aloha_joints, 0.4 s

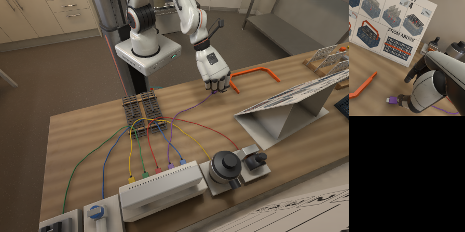R joints 2 -2 138 3 6 17, 552 26 77, 8 24 -97, 94 -34 -1, 22, tips 22 36 177, 22 97 178, 9 62 106, -14 57 94, -30 55 85. Torso joints 506. Base. Camera 776 -504 604, -39 41 -82, 72 69 0
[0.031, -0.042, 2.412, 0.059, 0.103, 0.302, 0.16, 0.022, 0.036, 0.177, 0.022, 0.097, 0.178, 0.009, 0.062, 0.106, -0.014, 0.057, 0.094, -0.030, 0.055, 0.085, 0.506, 0.000, 0.000, 0.000]

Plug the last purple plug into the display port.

[0.070, -0.034, 2.403, 0.750, 0.157, -0.516, 0.17, 0.022, 0.036, 0.177, 0.021, 0.097, 0.178, 0.009, 0.062, 0.106, -0.015, 0.057, 0.094, -0.029, 0.055, 0.085, 0.506, 0.000, 0.000, 0.000]
